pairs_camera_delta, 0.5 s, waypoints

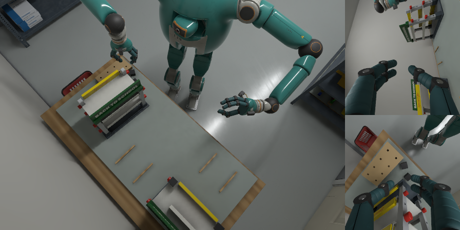R -214 -256 1073, -1 33 94, 100 -4 3, 34, tips 0 -26 146, 12 25 147, -12 25 147. L 211 -28 966, -96 6 -29, -20 59 78, 24, tips 0 21 146, 12 -20 147, -12 -20 147. Base. Camera 1092, 1 -34 -94

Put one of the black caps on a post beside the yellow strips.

R: position x=+8 y=+19 z=+97 rotation rx=+0.4 ry=-4.3 rz=-11.5 grip=-1 thumb thumb_x=+0 thumb_y=+0 thumb_z=+0 index index_x=+0 index_y=+0 index_z=+0 middle middle_x=+0 middle_y=+0 middle_z=+0 | L: position x=+0 y=+0 z=-1 rotation rx=-0.1 ry=-0.1 rz=+0.0 thumb thumb_x=+0 thumb_y=+0 thumb_z=+0 index index_x=+0 index_y=+0 index_z=+0 middle middle_x=+0 middle_y=+0 middle_z=+0 | base forward=+0 left=+0 turn_left=+0.0
